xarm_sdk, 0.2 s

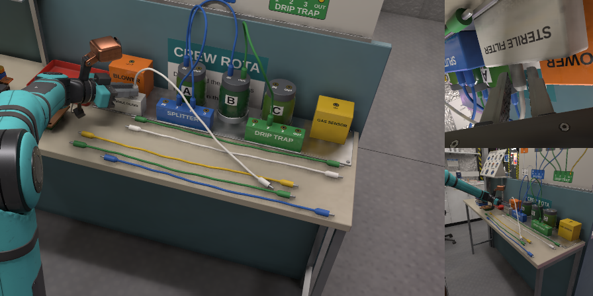R 845 339 83, 83 -46 -31, 48 88 0, 20. Camera -41 -331 860, 69 29 -67, 45 -89 7
arm.set_servo_cartesian([845.0, 339.0, 82.7, -179.2, 72.2, 152.1])
arm.set_gripper_position(156)

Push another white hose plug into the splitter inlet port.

arm.set_servo_cartesian([837.0, 342.0, 86.6, -179.2, 72.2, 152.1])
